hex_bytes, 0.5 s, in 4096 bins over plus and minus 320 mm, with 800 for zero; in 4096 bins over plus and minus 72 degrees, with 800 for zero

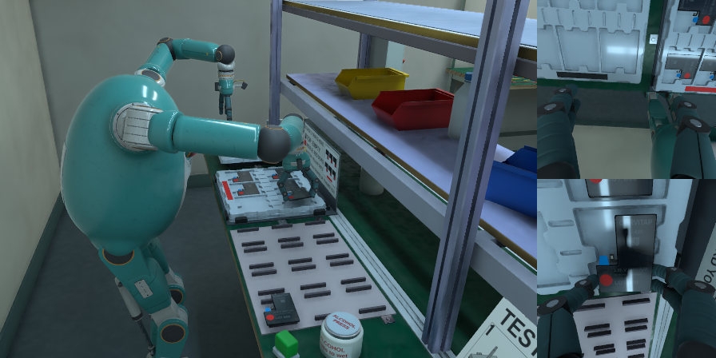R 110 650 1347, 12 99 -6, 97 -10 23, 71, tips 0 -46 146, 12 42 146, -12 41 146. L -155 498 1720, 0 100 1, 23 1 -97, 126, tips 0 76 146, 12 -74 147, -12 -74 147. Base. Camera 709, 1 40 91, 100 -1 0

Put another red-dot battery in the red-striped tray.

8308128408118227C78E2800800800800800800800800800800800800800800800000800800800800800800800800800800800800
